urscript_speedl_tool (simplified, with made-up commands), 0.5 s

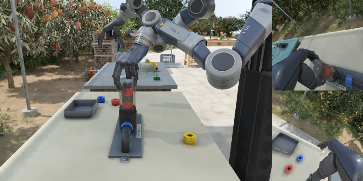R -121 74 1072, 0 100 0, -98 0 19, 96, tips 15 -12 123, 23 106 124, 6 106 125, -10 40 66, -21 39 60. L -32 183 728, 0 100 1, 73 0 68, 50, tips 16 -14 124, 25 -78 125, 6 -78 125, -10 -43 56, -22 -41 51. Base. Camera 369, 0 27 96, 100 1 0

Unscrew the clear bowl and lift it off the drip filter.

right: speedl(in_tool([0.001, 0.000, 0.000, 0.00, 0.00, 0.00]), a=5)
right: rq_move(0)
right: set_thumb([0.000, 0.000, 0.000])
right: set_index([0.000, 0.000, 0.000])
right: set_middle([0.000, 0.000, 0.000])
right: set_ring([0.000, 0.000, 0.000])
right: set_little([0.000, 0.000, 0.000])
left: speedl(in_tool([0.002, 0.001, 0.000, 0.00, -0.01, -0.79]), a=5)
left: rq_move(164)
left: set_thumb([0.000, 0.000, 0.000])
left: set_index([0.000, 0.000, 0.000])
left: set_middle([-0.001, 0.003, 0.000])
left: set_ring([0.000, 0.000, 0.000])
left: set_little([0.000, 0.000, 0.000])
set_base([0.000, 0.000, 0.000])
